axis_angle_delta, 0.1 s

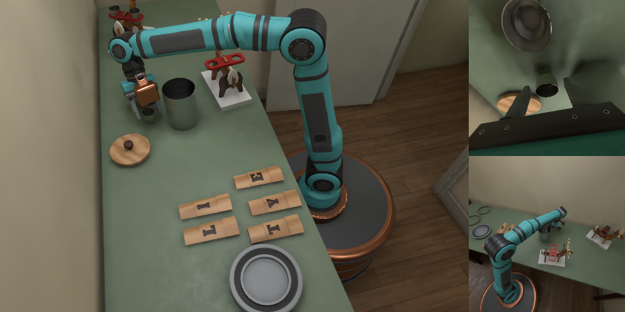R 668 -253 48, -7 38 -92, -98 -20 0, 65. Camera 628 664 894, -18 -60 -78, -96 29 0

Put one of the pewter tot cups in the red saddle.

position: 0.0 0.1 -0.2
